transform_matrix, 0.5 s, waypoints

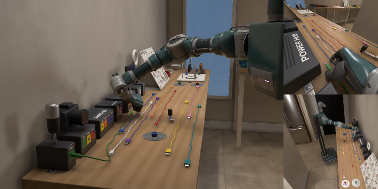R 454 -621 22, 14 -50 -85, -96 -27 0, 22, tips 15 21 124, 15 73 126, 6 44 74, -10 40 66, -21 40 59. Base. Camera 578 882 454, -11 -97 -23, -99 12 -2
matrix: 0.228 -0.963 0.141 0.454 -0.823 -0.268 -0.501 -0.621 0.521 -0.002 -0.854 0.022; gripper: 0.022; thumb: 0.015 0.021 0.124; index: 0.015 0.073 0.126; middle: 0.006 0.044 0.074; ring: -0.010 0.040 0.066; little: -0.021 0.040 0.059
base: 0.000 0.000 0.000

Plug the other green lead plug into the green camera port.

matrix: 0.228 -0.963 0.143 0.456 -0.822 -0.269 -0.502 -0.620 0.522 -0.003 -0.853 0.014; gripper: 0.021; thumb: 0.015 0.024 0.124; index: 0.015 0.070 0.126; middle: 0.006 0.043 0.073; ring: -0.010 0.040 0.065
